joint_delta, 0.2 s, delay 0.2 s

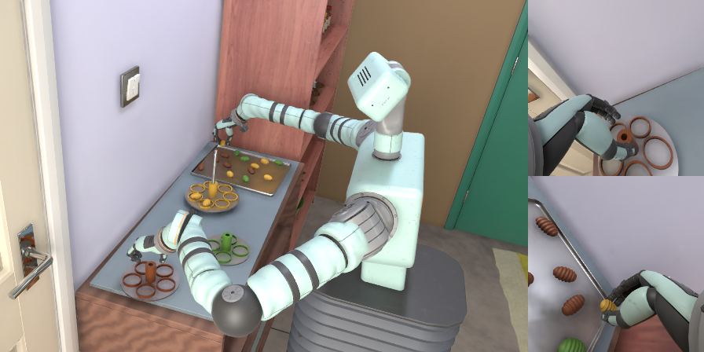R joints 48 61 -25 55 79 -60 7, 625 -541 57, 1 -16 -99, 100 2 1, 16, tips 13 24 105, 18 52 106, 3 54 105. L joints 54 67 -53 112 62 -66 102, 551 208 86, 7 -36 -93, -98 -21 0, 45, tips 13 -10 104, 18 -68 106, 4 -68 105. Torso joints 223. Base. Camera 94 1142 948, 18 -85 -50, -95 -27 12

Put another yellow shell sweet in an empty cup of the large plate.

R452548467707431431804485t501508498i500494499m500498499 L500500500500500501500501t500500500i500499499m500500500 B500500500
